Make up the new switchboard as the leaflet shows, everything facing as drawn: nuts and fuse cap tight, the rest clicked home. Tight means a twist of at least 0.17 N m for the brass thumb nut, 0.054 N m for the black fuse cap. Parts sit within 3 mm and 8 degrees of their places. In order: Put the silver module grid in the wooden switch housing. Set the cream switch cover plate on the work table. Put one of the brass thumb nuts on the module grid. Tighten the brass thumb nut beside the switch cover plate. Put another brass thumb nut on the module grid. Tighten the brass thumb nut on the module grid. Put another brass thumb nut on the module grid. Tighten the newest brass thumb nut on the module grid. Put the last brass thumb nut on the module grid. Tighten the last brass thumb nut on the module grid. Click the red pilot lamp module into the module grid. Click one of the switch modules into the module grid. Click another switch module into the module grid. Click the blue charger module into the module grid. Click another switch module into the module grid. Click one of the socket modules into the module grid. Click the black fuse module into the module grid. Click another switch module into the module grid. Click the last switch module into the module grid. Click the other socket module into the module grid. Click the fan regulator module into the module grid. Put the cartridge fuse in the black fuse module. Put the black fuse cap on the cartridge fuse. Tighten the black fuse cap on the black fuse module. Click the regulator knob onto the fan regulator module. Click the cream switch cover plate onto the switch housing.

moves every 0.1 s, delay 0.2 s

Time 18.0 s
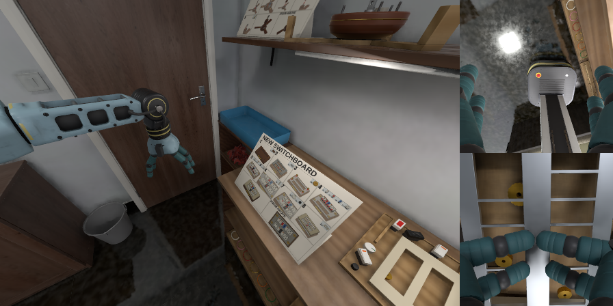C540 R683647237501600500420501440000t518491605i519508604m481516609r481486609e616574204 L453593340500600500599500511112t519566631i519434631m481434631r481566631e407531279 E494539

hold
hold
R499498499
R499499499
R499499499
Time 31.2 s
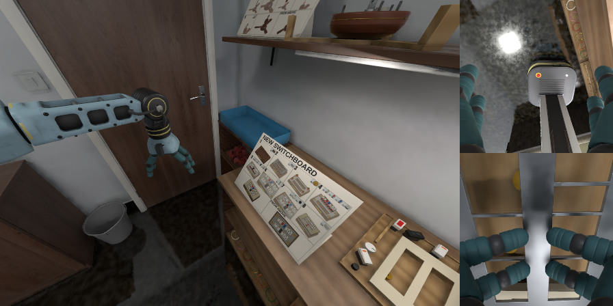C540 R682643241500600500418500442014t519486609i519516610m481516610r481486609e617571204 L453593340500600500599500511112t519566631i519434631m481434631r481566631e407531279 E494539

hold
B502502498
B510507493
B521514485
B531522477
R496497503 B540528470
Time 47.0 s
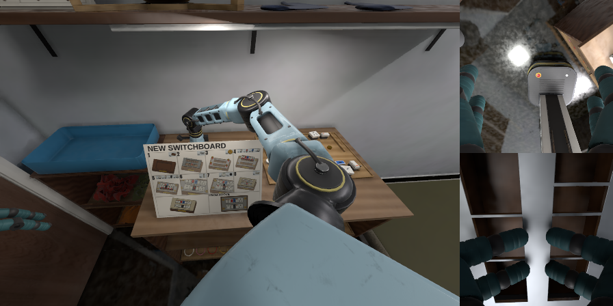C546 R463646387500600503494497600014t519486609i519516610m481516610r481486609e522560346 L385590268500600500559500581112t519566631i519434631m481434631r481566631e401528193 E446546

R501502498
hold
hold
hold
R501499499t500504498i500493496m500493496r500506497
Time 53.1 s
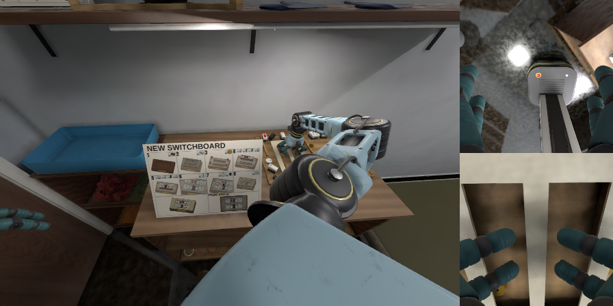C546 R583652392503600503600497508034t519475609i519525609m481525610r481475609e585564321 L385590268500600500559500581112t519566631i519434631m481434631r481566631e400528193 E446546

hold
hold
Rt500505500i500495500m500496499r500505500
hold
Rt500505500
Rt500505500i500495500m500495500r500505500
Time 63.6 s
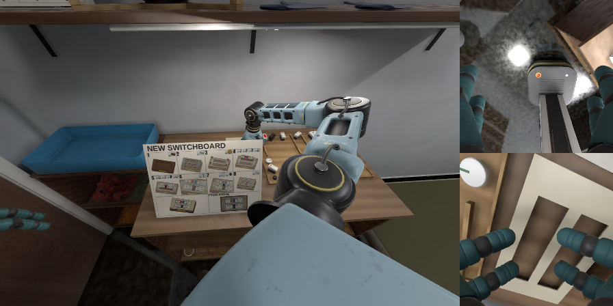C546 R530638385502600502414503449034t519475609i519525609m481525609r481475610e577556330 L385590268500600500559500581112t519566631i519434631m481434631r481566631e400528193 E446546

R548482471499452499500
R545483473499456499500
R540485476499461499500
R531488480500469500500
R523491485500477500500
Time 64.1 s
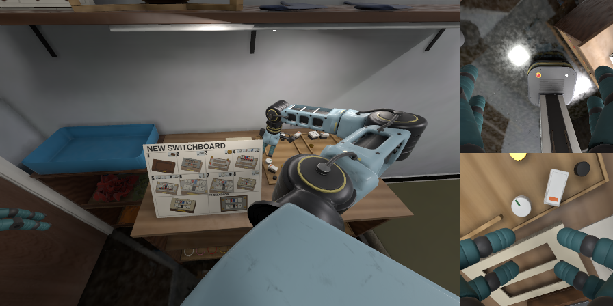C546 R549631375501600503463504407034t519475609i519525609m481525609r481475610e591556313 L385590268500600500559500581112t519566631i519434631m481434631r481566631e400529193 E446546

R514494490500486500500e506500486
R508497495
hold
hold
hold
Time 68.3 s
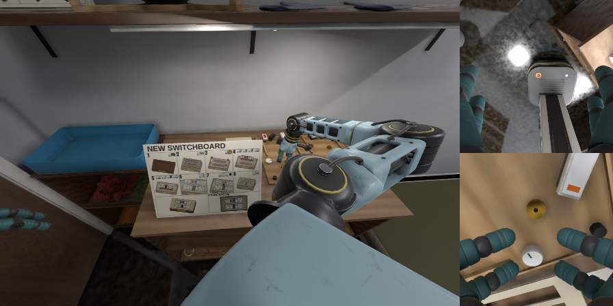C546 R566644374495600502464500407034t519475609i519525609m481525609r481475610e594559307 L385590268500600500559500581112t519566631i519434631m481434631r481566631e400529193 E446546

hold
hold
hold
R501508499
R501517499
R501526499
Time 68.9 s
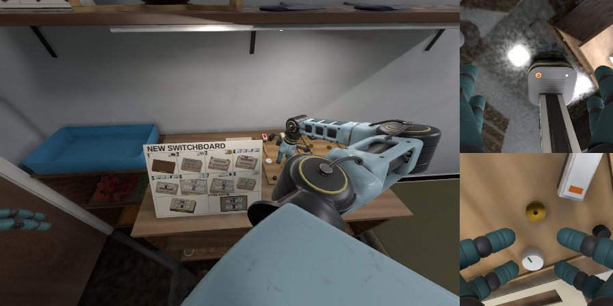C546 R566645374495600502464500407034t519475609i519525609m481525609r481475610e594559307 L385591268500600500559500581112t519566631i519434631m481434631r481566631e400529193 E446546

R500528499
R501525499
R500519499e496506506
R500513499
R500509499
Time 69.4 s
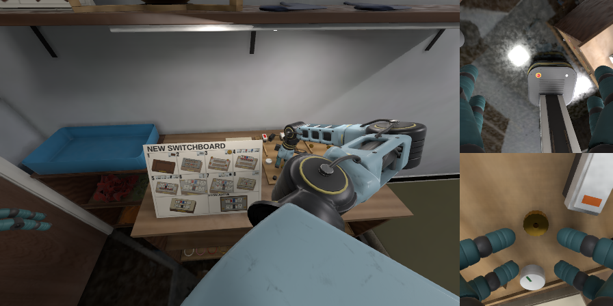C546 R566654374495600502464500407034t519475609i519525609m481525609r481475610e592560311 L385591268500600500559500581112t519566631i519434631m481434631r481566631e400529193 E446546

hold
hold
Ri500500501
R500501499
Rt500500501i500501501
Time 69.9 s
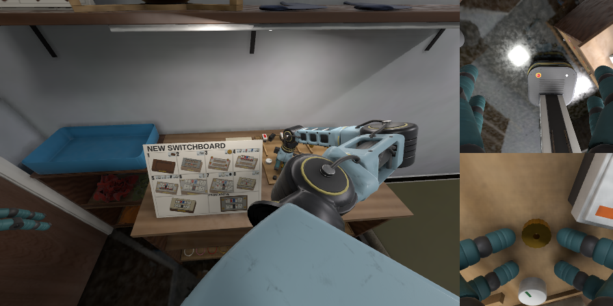C546 R566658374495600502464500407033t519475609i519525609m481525609r481475610e591561312 L385590268500600500559500581112t519566631i519434631m481434631r481566631e400529193 E446546

hold
Rt500511500i500489500m500489499r500511499
Rt500502499i500497499m500497499r500503499
Rt500503498i500494497m500495497r500505497
Rt500502499i500495498m500496498r500503498
Rr500504498
Rt500503500
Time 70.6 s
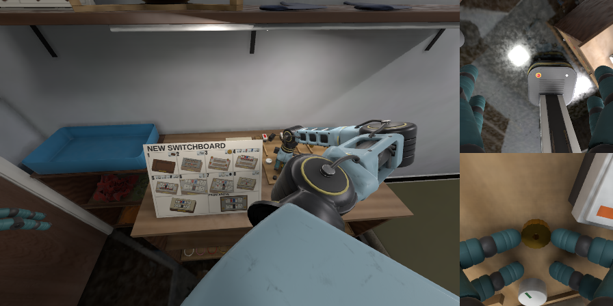C546 R566658374495600502464500407023t519480608i519519607m481519608r481480608e591561313 L385590268500600500559500581112t519566631i519434631m481434631r481566631e400529193 E446546

hold
Rt500503499i500496499
hold
hold
Ri500496498m500499500r500501500
Rt500503499
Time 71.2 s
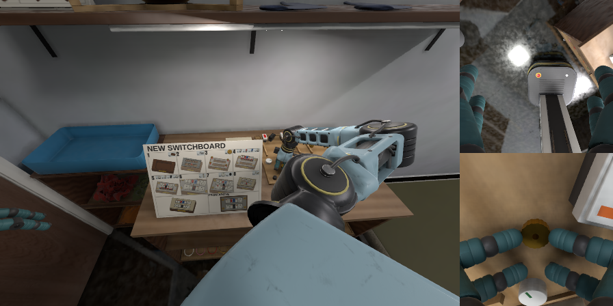C546 R566658374495600502464500407020t519481608i519518608m481516607r481484607e591561313 L385590268500600500559500581112t519566631i519434631m481434631r481566631e400529193 E446546

hold
Rr500501500
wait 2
R500497498
R501494498
R501491499
R501489499t500502499i500498499m500502501r500498501
R500491499r500497501
R500494499
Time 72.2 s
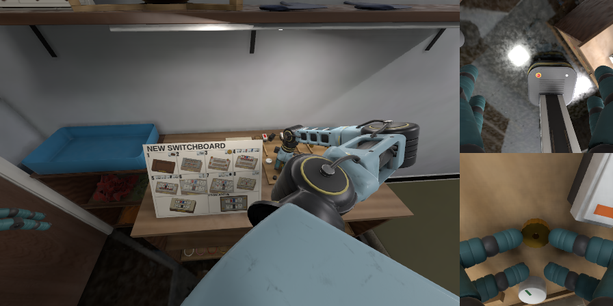C546 R566657374495600502464500407020t519481608i519518608m481515607r481485607e592561312 L385590268500600500559500581112t519566631i519434631m481434631r481566631e400529193 E446546

Rt500501500
R500498499
hold
hold
Rm500499501
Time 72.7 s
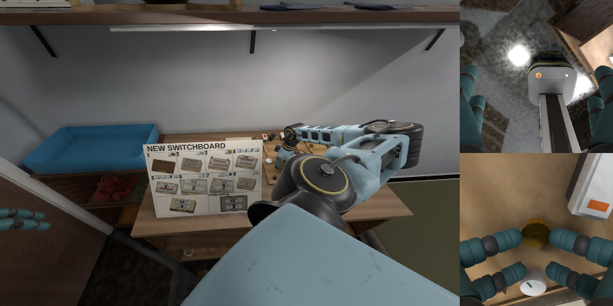C546 R566655374495600502464500407021t519481609i519518608m481516608r481483607e592560311 L385590268500600500559500581112t519566631i519434631m481434631r481566631e400529193 E446546

hold
hold
Rm500499501
Rm500499501
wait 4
R500493499
R500486499
R500476499
R498469499e505497491
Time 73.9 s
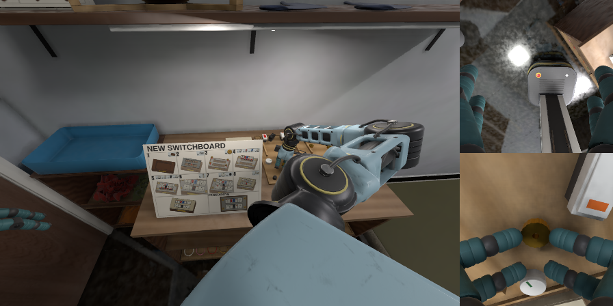C546 R566654374495600502464500407021t519481609i519518608m481515609r481483607e592560311 L385590268500600500559500581112t519566631i519434631m481434631r481566631e400529193 E446546

R490466502
R480467505
R469476509
R460485512
R456492514
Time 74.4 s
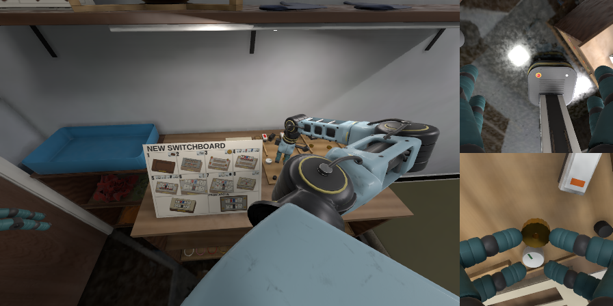C546 R562642375495600502464501407021t519481609i519518608m481515609r481483607e593558309 L385590268500600500559500581112t519566631i519434631m481434631r481566631e400529193 E446546

R454495514e482502528
R454496514e479503530
R453496514e477502530
R453496514e474501531
R453496514e473500529
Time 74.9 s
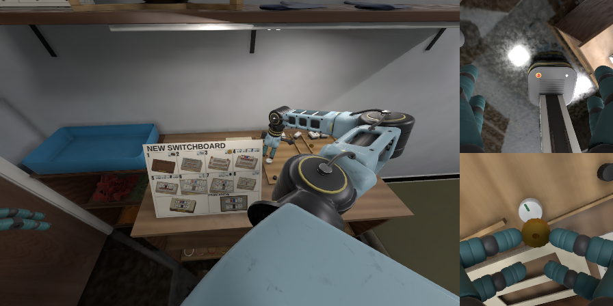C546 R547639380496600502464500407021t519481609i519518608m481515609r481483607e588558318 L385590268500600500559500581112t519566631i519434631m481434631r481566631e400528193 E446546

R453496514
R454496514501500500500
R454496514
R454496514
R453496514
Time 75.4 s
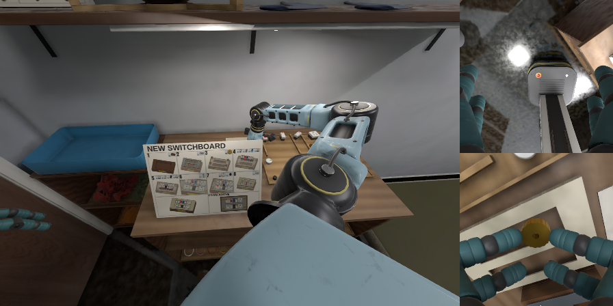C546 R527638387496600502464500407021t519481609i519518608m481515609r481483607e575558332 L385590268500600500559500581112t519566631i519434631m481434631r481566631e400529193 E446546

R453496514
R453496514
R454496514
R454496514
R454496514
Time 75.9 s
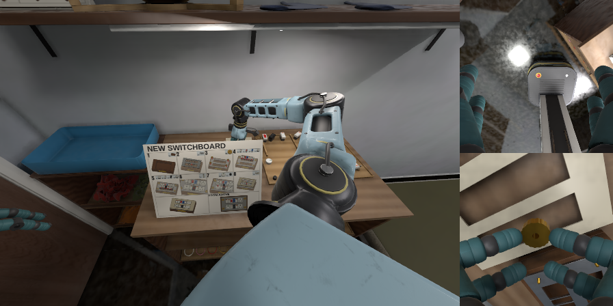C546 R510637393496600502464500407021t519481609i519518608m481515609r481483607e563557339 L385590268500600500559500581112t519566631i519434631m481434631r481566631e400528193 E446546

R453496513
R454497513
R459503511
R467509509
R479514506
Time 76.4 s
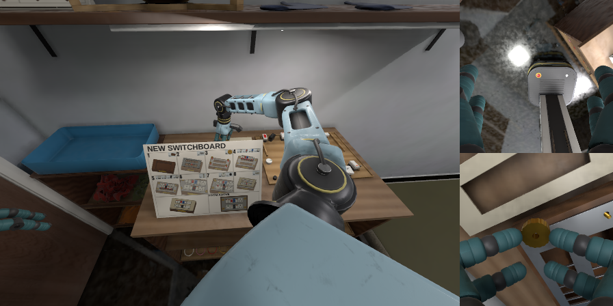C546 R492637399496600502464500407021t519481609i519518608m481515609r481483607e545557345 L385590268500600500559500581112t519566631i519434631m481434631r481566631e400528192 E446546

R489516503
R497513500
hold
hold
hold
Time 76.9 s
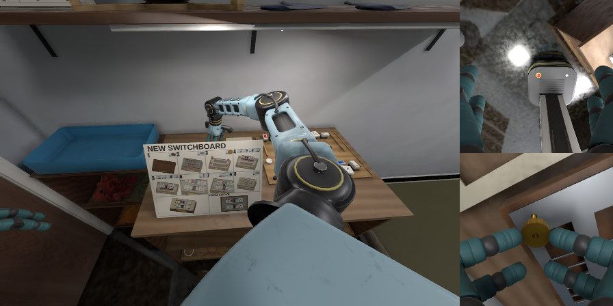C546 R483642402496600502464500407021t519481609i519518608m481515609r481483607e534561346 L385590268500600500559500581112t519566631i519434631m481434631r481566631e401528192 E446546

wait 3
R501498499
hold
hold
R501502499
R502506500
R502509500
R502508500
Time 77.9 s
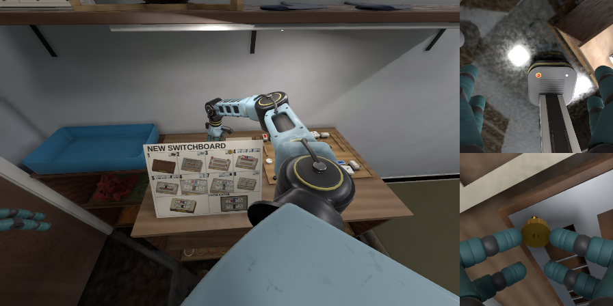C546 R483643402495600502464501407021t519481609i519518608m481515609r481483607e534561346 L385590268500600500559500581112t519566631i519434631m481434631r481566631e401528192 E446546

R501507499
R500505499
R500504498
R500503498
hold
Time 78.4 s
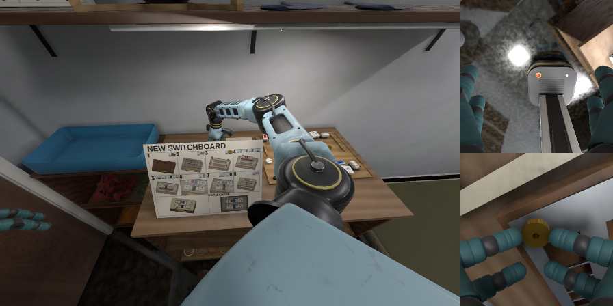C546 R484646402495600502464500407021t519481609i519518608m481515609r481483607e533563346 L385590268500600500559500581112t519566631i519434631m481434631r481566631e401528192 E446546

hold
hold
Rm500499501
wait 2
R501499500500510500500m500499501
R502499502500521500500m500499501
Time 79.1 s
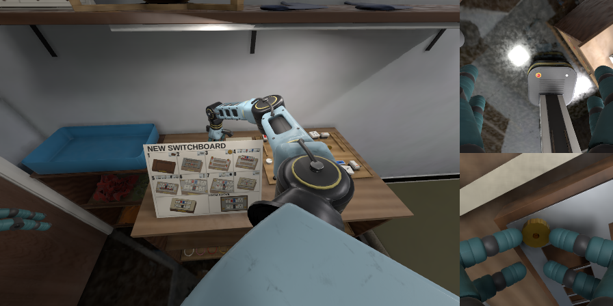C546 R484647402495600502464501407021t519481609i519518608m481514610r481483607e532563346 L385590268500600500559500581112t519566631i519434631m481434631r481566631e401528192 E446546

R504499504500537500500e493498500
R506499505500550500500
R508499506501558500500
R509499505501562500500m500499501
R510499504500563500500
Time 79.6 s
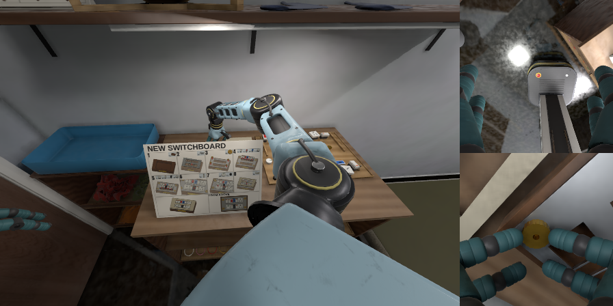C546 R485647404497600504430500428020t519482609i519518608m481513611r481483607e531563346 L385590268500600500559500581112t519566631i519434631m481434631r481566631e401528193 E446546

R511499502500564500500
R512499500500564501500m500498501
R512499498501563501500
R510499497501555501500
R508499497500543500500
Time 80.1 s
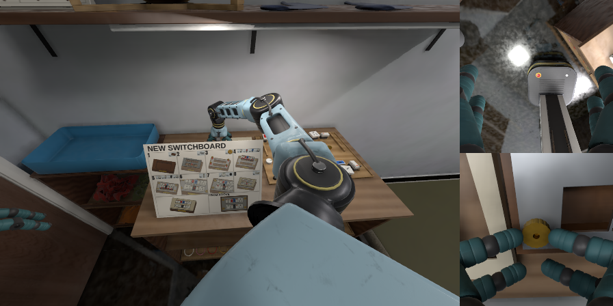C546 R489647406501600505400500507020t519482609i519518608m481512612r481483607e531562346 L385590268500600500559500581112t519566631i519434631m481434631r481566631e401528193 E446546

R506499497500527500500
R503499498500514500500
hold
hold
hold
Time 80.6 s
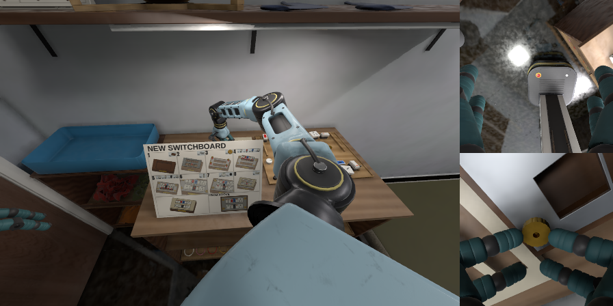C546 R491647405503600505415500552020t519482609i519518608m481511613r481483607e533561346 L385590268500600500559500581112t519566631i519434631m481434631r481566631e401528193 E446546

hold
R501500499500497500500i500499500m500499500
R500499499500493500500i500499500m500501500
R499499500500483500500t500498500i500502500m500503500r500498500
R497499500500472500500t500495500i500505500m500505500r500495500
R494499500500456500500t500494501i500506501m500511499r500495501
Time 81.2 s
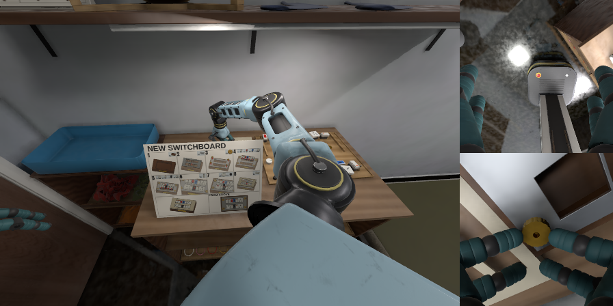C546 R491647405503600505413500549020t519482609i519518608m481511613r481483607e533562346 L385590268500600500559500581112t519566631i519434631m481434631r481566631e401528193 E446546

R490498499500442500500t500497500i500507501m500512497
R488498497501432500500t500499500i500504501e494500501
R488498495501427500500i500500501m500505498
R489499494501425500500i500499500m500501499r500499501
R491499492500425500500m500500499
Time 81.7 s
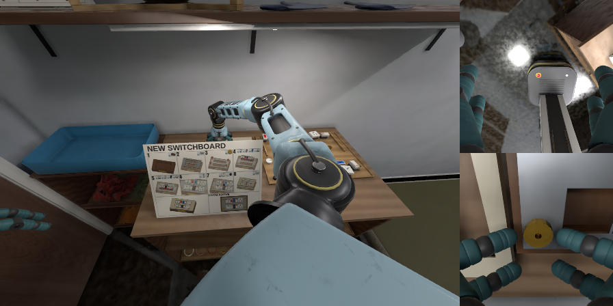C546 R488647405499600505401500483032t519477609i519525609m481523610r481478608e532562346 L385590268500600500559500581112t519566631i519434631m481434631r481566631e401528192 E446546

R492499490500425500500
R494499488500425500500
R496499487500425500500
R498499487500425501500
R501498487500426501500
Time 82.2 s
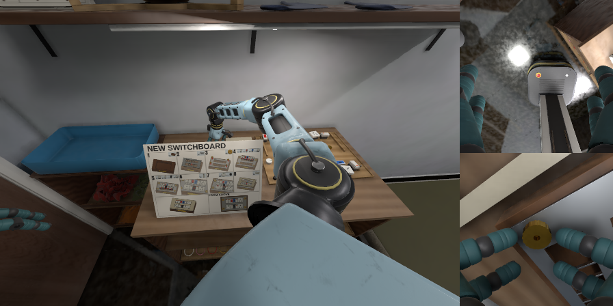C546 R484647402495600502463500407031t519477609i519524609m481524609r481477609e532562346 L385590268500600500559500581112t519566631i519434631m481434631r481566631e401528192 E446546

R503499487500426501500
R506499487500425500500
R508499489499425500500
R509498491499425500500e499499500
R511499493499425500500
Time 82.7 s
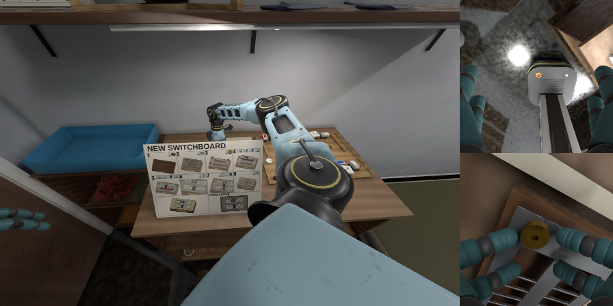C546 R485647398495600496560500420031t519477609i519524609m481524609r481477609e535563346 L385590268500600500559500581112t519566631i519434631m481434631r481566631e401528192 E446546

R512499495499425500500
R513499497499425500500
R513499500499426500500
R512499502499426500500
R510498505500426500500
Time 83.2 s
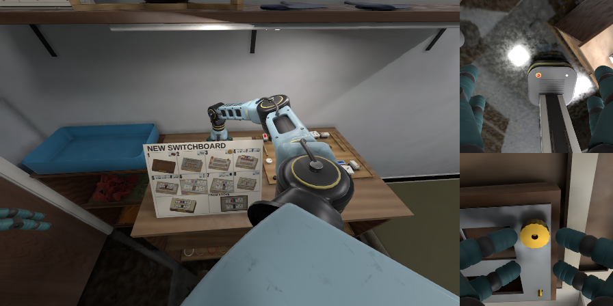C546 R489647396501600493599500511031t519477609i519524609m481524609r481477609e536563346 L385590268500600500559500581112t519566631i519434631m481434631r481566631e401528192 E446546

R509499506500425499500
R508499508500425499500
R506499509500425499500e494498501
R503499510500425499500e494499501
R500498510500427499500
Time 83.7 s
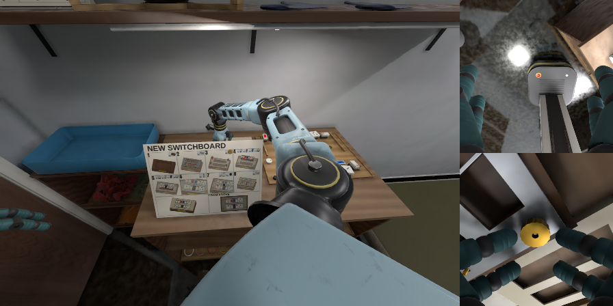C546 R493647399507600497543500590031t519477609i519524609m481524609r481477609e536564346 L385590268500600500559500581112t519566631i519434631m481434631r481566631e401528192 E446546

R499498509500437499500
R499498507500450499500
R499499504500468500500
R499499501500483500500
hold
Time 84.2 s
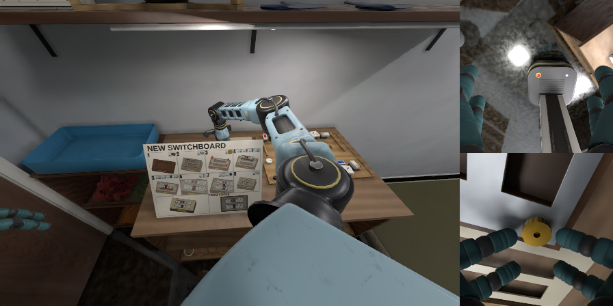C546 R493647403508600504458500591031t519477609i519524609m481524609r481477609e535563346 L385590268500600500559500581112t519566631i519434631m481434631r481566631e401528192 E446546

hold
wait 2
R501499499500502500500t500505500i500495500m500495500r500505500
R501499498500503500500
R501499498500504500500t500505500i500495500m500495500r500505500
R501499497500506500500t500504500i500495500m500495500r500504500
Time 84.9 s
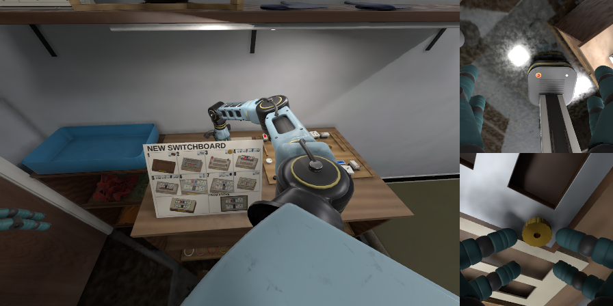C546 R493647403508600504449500586029t519478609i519523609m481523609r481477609e535563346 L385590268500600500559500581112t519566631i519434631m481434631r481566631e401528192 E446546

R501499496501515500500t500502499i500497498m500497498r500503498
R502499494501526500500t500504497i500494496m500494496r500506496
R502499492501543500500t500505496i500491494m500492495r500508495
R502498489500558500500i500492495m500494496r500506496
R500498487500568500500t500505498i500492496m500496498r500505498
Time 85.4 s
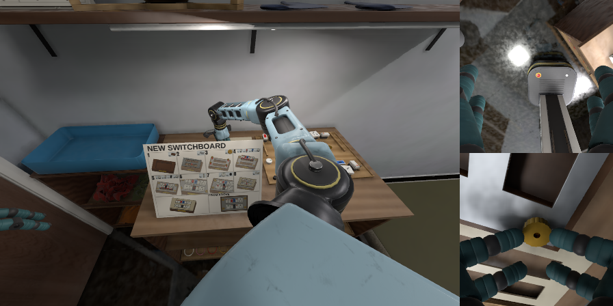C546 R493647402509600503467500594019t519483608i519518608m481515607r481485607e535563346 L385590268500600500559500581112t519566631i519434631m481434631r481566631e401528192 E446546

R498498487500572501500i500493497m500499500r500501500
R495499488500573500500t500504499i500494498m500501502r500499502
R494499489500574500500i500496498m500502502r500498502e497498499
R492499491500574500500t500503498i500497498m500503502r500497502
R490499493501575500500t500502499i500498499m500503502r500497502
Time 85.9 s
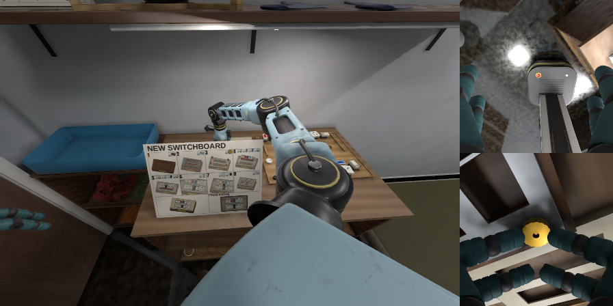C546 R493647398508600496546500589018t519483609i519517608m481511605r481490605e536564346 L385590268500600500559500581112t519566631i519434631m481434631r481566631e401528193 E446546

R489499495501575500500m500503502r500497502
R489499497500575500500i500498499
R489499500500574501500
R489499502500574501500
R491499505501574501500
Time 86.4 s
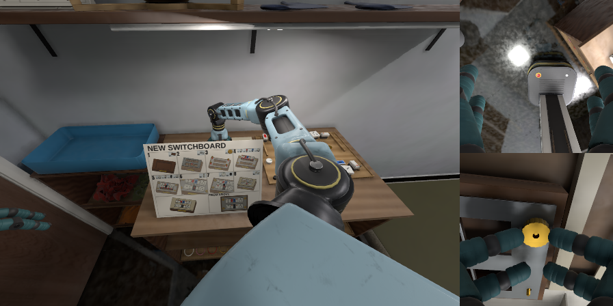C546 R489647396501600492600499507019t519482609i519518609m481514608r481486608e535563346 L385590268500600500559500581112t519566631i519434631m481434631r481566631e401528193 E446546

R492499506500575500500i500497498m500500499r500500499e496498500
R494499508500575500500t500503498e494497501
R496499509500575500500
R498499510501574500500i500496498m500499499r500501499
R500499511501574500500
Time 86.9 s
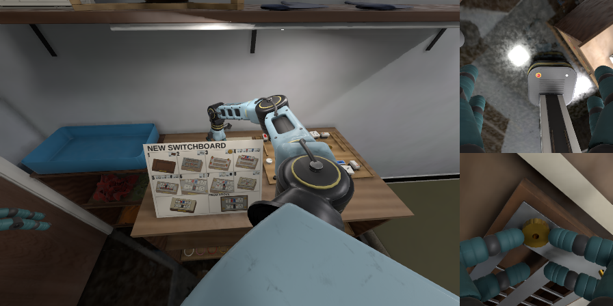C546 R484647398493600495558500419019t519482609i519518609m481515607r481486607e535563346 L385590268500600500559500581112t519566631i519434631m481434631r481566631e401528192 E446546

R503499511501574500500t500504498m500498499r500502499
R505499510501575501500i500495498
R508499509501575501500m500499500r500501500
R509499508501574500500
R511499505501574500500t500503499i500496498m500501501r500499501
